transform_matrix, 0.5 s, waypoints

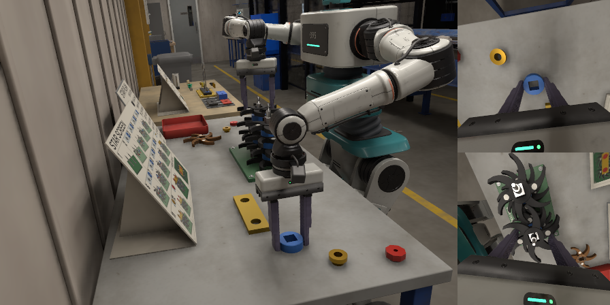R 340 -16 975, 0 0 -100, 90 -43 0, 80. L 433 531 813, 0 0 -100, 100 0 0, 53. Base. Camera 657 1160 1272, -16 -92 -35, -98 20 -8
right matrix: 0.433 0.901 -0.001 0.340 0.901 -0.433 0.001 -0.016 0.001 -0.002 -1.000 0.975; gripper: 0.080
left matrix: -0.001 1.000 -0.003 0.433 1.000 0.001 -0.001 0.531 -0.001 -0.003 -1.000 0.813; gripper: 0.053
base: 0.000 0.000 0.000

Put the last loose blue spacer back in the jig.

right matrix: 0.433 0.901 -0.001 0.340 0.901 -0.433 0.002 -0.016 0.001 -0.002 -1.000 0.967; gripper: 0.071
left matrix: -0.016 1.000 -0.001 0.432 1.000 0.016 -0.002 0.531 -0.002 -0.001 -1.000 0.814; gripper: 0.043
